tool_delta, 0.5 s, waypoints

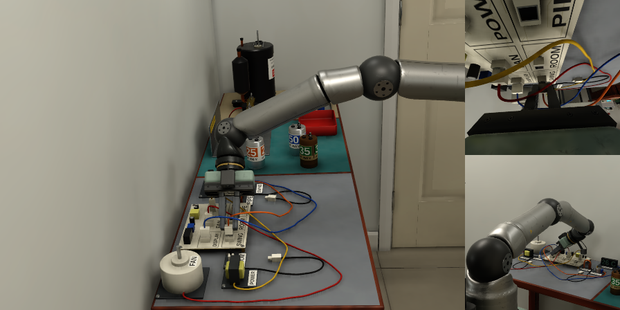R -62 653 1085, -7 68 -73, 100 0 -9, 16. Camera 700, -3 41 91, 100 8 0

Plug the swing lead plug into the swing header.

R510500516500503499484
